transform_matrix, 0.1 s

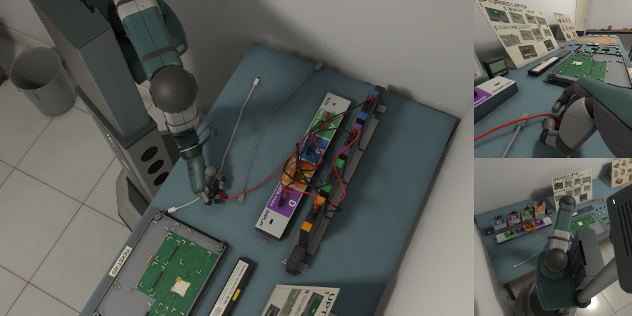R -22 -389 19, 35 -58 -74, -86 -52 0, 6, tips 18 32 107, 18 62 107, 6 43 74. Base. Camera -290 -937 1431, 24 38 -89, 76 -64 -7
matrix: 0.381 -0.857 0.347 -0.022 -0.632 -0.516 -0.579 -0.389 0.675 0.001 -0.738 0.019; gripper: 0.006; thumb: 0.018 0.032 0.107; index: 0.018 0.062 0.107; middle: 0.006 0.043 0.074
base: 0.000 0.000 0.000

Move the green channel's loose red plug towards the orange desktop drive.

matrix: 0.391 -0.852 0.347 -0.019 -0.636 -0.523 -0.568 -0.384 0.666 0.001 -0.746 0.016
